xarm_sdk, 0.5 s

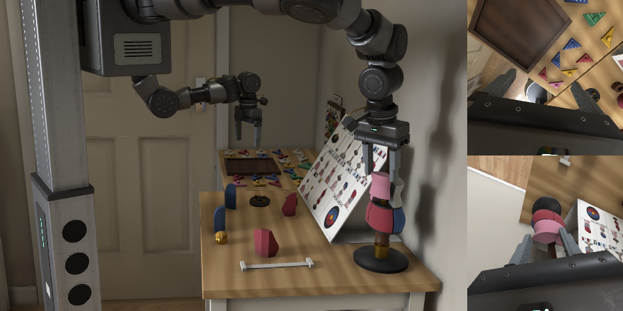R 445 -585 233, 14 1 -99, -12 99 0, 54. L 571 134 142, 0 0 -100, 0 -100 0, 110. Base. Camera -397 -1294 556, 52 81 -26, 84 -53 1
right.set_servo_cartesian([444.7, -584.7, 233.4, -179.8, 8.3, -173.1])
right.set_gripper_position(419)
left.set_servo_cartesian([570.6, 134.4, 141.7, 179.9, -0.1, 0.0])
left.set_gripper_position(850)
base.move(0.0, 0.0, 0.0)

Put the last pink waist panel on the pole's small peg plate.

right.set_servo_cartesian([453.9, -586.7, 222.3, -179.8, 8.4, -173.1])
right.set_gripper_position(401)
left.set_servo_cartesian([570.7, 134.4, 141.4, 179.9, 0.0, 0.0])
base.move(0.0, -0.1, 0.0)
